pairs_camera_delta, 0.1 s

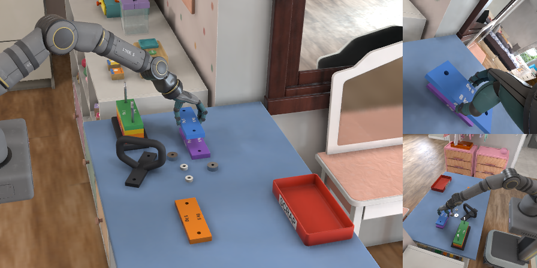R -38 -40 1992, -3 86 51, 96 -11 24, 49, tips 13 10 105, 21 72 105, 5 72 105. Base. Camera 1081, 2 -85 -52

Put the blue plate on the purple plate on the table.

position x=+17 y=+37 z=+17 rotation rx=+0.3 ry=+0.2 rz=-0.4 grip=-15 thumb thumb_x=+5 thumb_y=+49 thumb_z=-21 index index_x=-2 index_y=-28 index_z=-6 middle middle_x=-1 middle_y=-26 middle_z=-8 | base forward=+0 left=+0 turn_left=+0.0
